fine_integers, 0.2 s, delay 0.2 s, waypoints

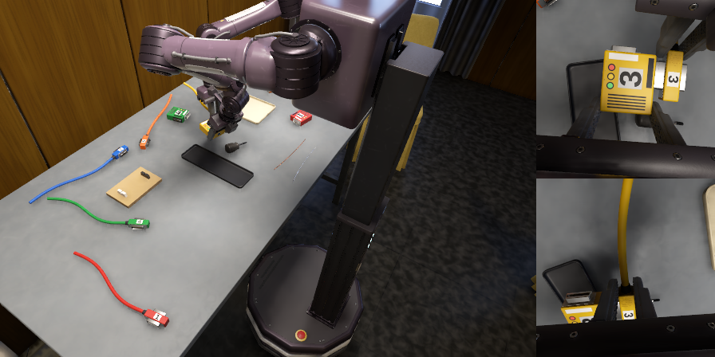R 505 -58 108, -5 2 -100, -28 -96 -1, 18. L 441 12 100, 44 -11 -89, -25 -97 -1, 59. Base. Camera -207 816 930, 33 -61 -71, -85 -53 6
50523,-5832,10824,-30927,4339,788,1814,44058,1246,9959,29826,-3739,7157,5917,0,0,0

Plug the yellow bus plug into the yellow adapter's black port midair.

49964,-4086,10955,-30415,4617,1082,48,44502,-113,10483,29398,-3850,7434,4940,8,16,0
